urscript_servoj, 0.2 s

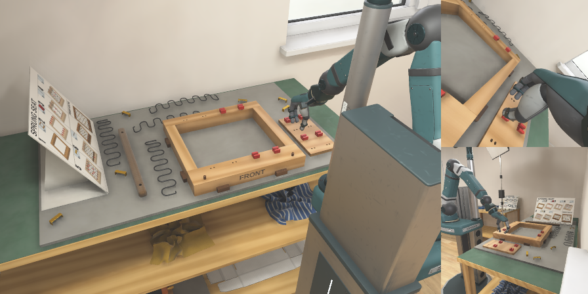R joints -92 16 123 4 0, 27 505 99, -1 0 -100, -3 100 0, 33, tips 15 23 124, 21 71 125, 4 71 125. Torso joints 569. Base. Camera -606 -416 830, 28 74 -61, 93 -36 -1
servoj([-1.6102, 0.2782, 2.1405, 0.0747, 0.0060])
rq_move(167)
set_thumb([0.015, 0.023, 0.124])
set_index([0.021, 0.071, 0.125])
set_middle([0.004, 0.071, 0.125])
set_torso([0.569])
set_base([0.000, 0.000, 0.0000])

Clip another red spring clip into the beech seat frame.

servoj([-1.6116, 0.2783, 2.1403, 0.0749, 0.0060])
set_base([0.010, 0.000, 0.0001])
